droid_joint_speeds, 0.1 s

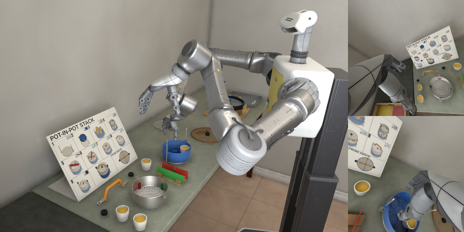R joints 90 34 -101 99 -118 87 -46, 578 -101 150, 0 -1 -100, 71 -71 1, 43, tips 12 10 134, 16 91 135, 6 47 80, -11 43 71. L joints 51 68 -20 135 68 -103 64, 560 289 444, 0 0 -100, -100 0 0, 104, tips 9 10 133, 25 -112 135, 6 -113 135, -11 -113 131. Torso joints 789. Base. Camera 404 1230 822, 11 -92 -39, -99 -13 4

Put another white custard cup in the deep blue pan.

[0.11, -0.10, 0.00, -0.33, -0.25, -0.71, -1.11, 0.59, 0.000, 0.000, 0.000, 0.000, 0.000, 0.000, 0.000, 0.000, 0.000, 0.000, 0.000, 0.000, -0.01, 0.00, 0.00, 0.00, 0.00, 0.01, -0.01, 0.00, 0.000, 0.000, 0.000, 0.000, 0.000, 0.000, 0.000, 0.000, 0.000, 0.000, 0.000, 0.000, 0.000, 0.000, 0.000, 0.00]
